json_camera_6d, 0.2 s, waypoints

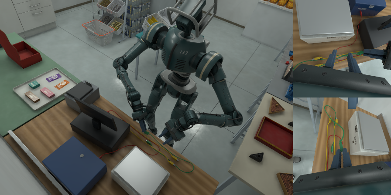R -15 193 1118, 28 95 10, -35 20 -91, 8. L 91 231 1017, -61 63 48, -47 -78 41, 34. Base. Camera 1080, 10 -67 -74
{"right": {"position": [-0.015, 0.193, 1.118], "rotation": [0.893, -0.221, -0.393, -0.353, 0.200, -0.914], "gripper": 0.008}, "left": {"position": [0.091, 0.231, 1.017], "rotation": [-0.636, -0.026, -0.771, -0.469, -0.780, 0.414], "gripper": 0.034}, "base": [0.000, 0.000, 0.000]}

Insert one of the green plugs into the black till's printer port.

{"right": {"position": [-0.037, 0.180, 1.086], "rotation": [0.933, -0.297, -0.202, -0.206, 0.018, -0.978], "gripper": 0.000}, "left": {"position": [0.065, 0.213, 1.004], "rotation": [-0.686, -0.114, -0.719, -0.241, -0.897, 0.372], "gripper": 0.034}, "base": [0.000, 0.000, 0.000]}
